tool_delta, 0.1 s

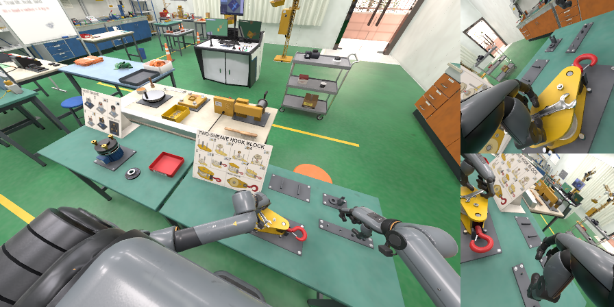R 465 633 204, -1 100 1, -21 -1 98, 14, tips 17 25 108, 26 68 109, 6 43 75, -13 40 67. L 133 705 293, -1 100 -3, -76 -3 -65, 10, tips 18 -28 108, 26 -65 109, 6 -44 75, -13 -40 66. Base. Camera 1577, 0 73 68, 100 0 0

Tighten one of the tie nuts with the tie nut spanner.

R500500500500500500501t500500500i500500500m500500499r500500500 L482497489502500508501t500500500i500500500m500500500r500500500 B500500500
